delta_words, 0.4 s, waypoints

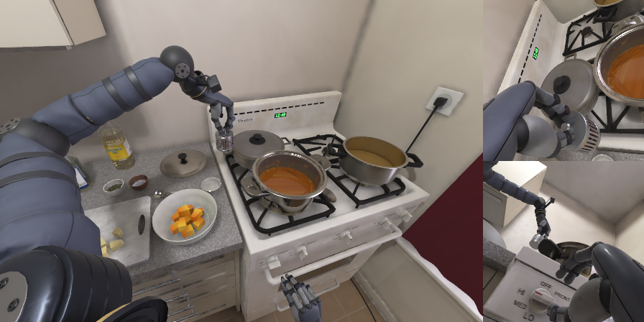R 136 652 220, -47 -1 88, 2 -100 0, 35, tips 15 22 125, 23 72 125, 6 72 125, -10 40 66, -21 39 60. L -59 280 520, 0 100 0, -69 0 -73, 7, tips 15 -40 124, 24 -60 125, 7 -63 126, -10 -43 56, -22 -42 51. Base. Head 32 38. Camera 1474, 0 61 79, 100 0 0

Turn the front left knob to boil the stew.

R right 0 tipright 1 close 1t500499500i500500500m500500500r500500500l500500500 L right 0 close 7t501482493i498509497m499511496r500500500l501501501 B500500500
